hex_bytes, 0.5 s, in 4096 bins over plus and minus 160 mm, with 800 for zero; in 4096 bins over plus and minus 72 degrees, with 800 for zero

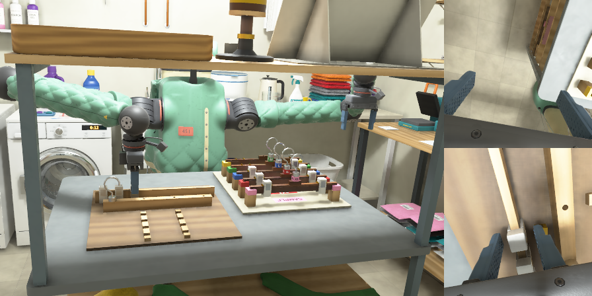R -246 446 1142, 0 100 0, 26 0 -97, 42. L 541 292 1504, 0 100 0, -97 0 -26, 110. Base. Camera 500, 1 26 97, 100 -5 0

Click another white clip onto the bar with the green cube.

7FD7ED8067F97FE800FED800800800800800800000800800800
